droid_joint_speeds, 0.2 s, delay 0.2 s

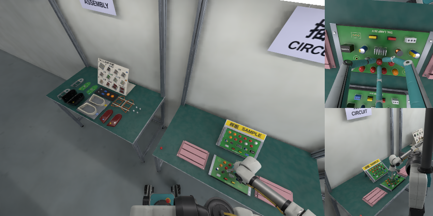R joints 78 109 -114 135 56 -60 -1, 273 -529 800, 9 -10 -99, 80 60 1, 22, tips 0 -16 198, 17 9 200, -14 10 199. Torso joints 366. Base. Camera 71 -11 1882, 59 1 -81, 0 -100 -1

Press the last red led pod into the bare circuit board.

[0.09, -0.22, 0.38, -0.02, 0.38, -0.35, 0.02, 0.84, 0.000, 0.000, 0.000, 0.000, 0.000, 0.000, -0.005, -0.004, 0.000, 0.000, 0.000, 0.000, 0.00]
